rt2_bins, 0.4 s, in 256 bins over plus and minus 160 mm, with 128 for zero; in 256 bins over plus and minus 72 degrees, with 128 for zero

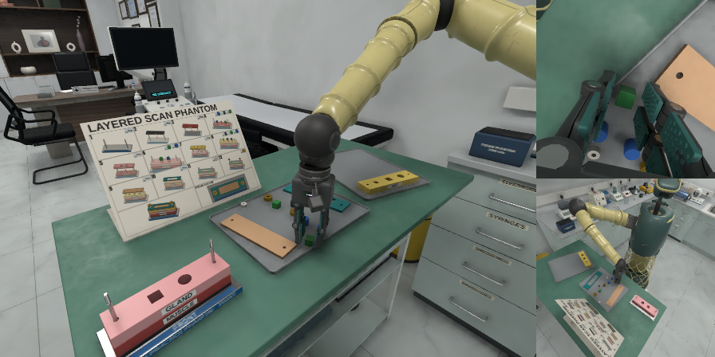R 600 -94 35, 1 -1 -100, 98 19 1, 32. Camera 404 385 431, 48 -75 -44, -85 -53 -2

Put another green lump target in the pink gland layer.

0 128 128 127 128 128 128 254
